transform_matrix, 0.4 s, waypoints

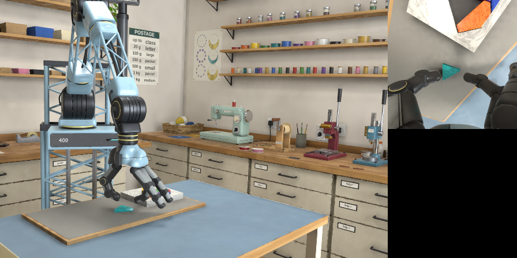R 683 137 903, 1 0 -100, 56 83 0, 47, tips 0 -37 158, 30 124 157, 0 34 160, -30 124 157. Camera 1848 -12 1254, -95 29 -11, 29 96 4
matrix: -0.828 0.561 0.006 0.683 0.561 0.828 0.002 0.137 -0.004 0.005 -1.000 0.903; gripper: 0.047; thumb: 0.000 -0.037 0.158; index: 0.030 0.124 0.157; middle: 0.000 0.034 0.160; ring: -0.030 0.124 0.157

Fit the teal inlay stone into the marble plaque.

matrix: -0.836 0.549 0.007 0.686 0.549 0.836 0.007 0.133 -0.002 0.010 -1.000 0.901; gripper: 0.048
